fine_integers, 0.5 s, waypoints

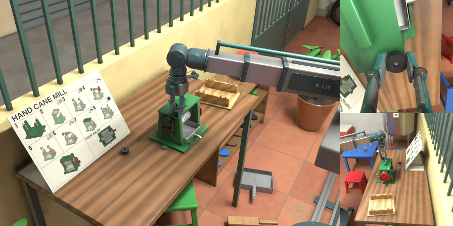R 658 262 170, 0 0 -100, -98 20 0, 30. Camera 77 1194 883, 46 -70 -55, -84 -55 0
65835,26187,17011,-19913,24296,-77,3024

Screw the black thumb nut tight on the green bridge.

65836,26171,17011,-19472,24656,-71,4234
